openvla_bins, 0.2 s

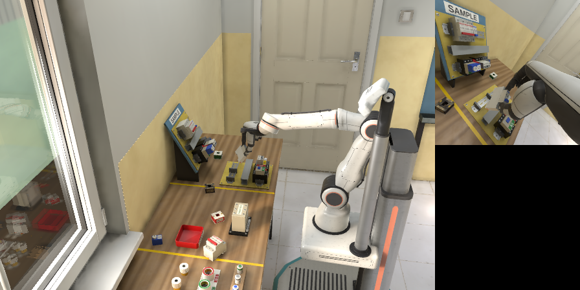R 139 12 2007, -18 75 63, -18 -66 73, 22, tips 21 37 176, 22 97 178, 9 64 89, -15 60 80, -31 60 72. Camera 1215, -3 -87 -49

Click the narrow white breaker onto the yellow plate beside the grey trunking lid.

118 126 141 144 97 86 14 128 128 128 128 128 128 128 128 128 128 128 128 128 128 128
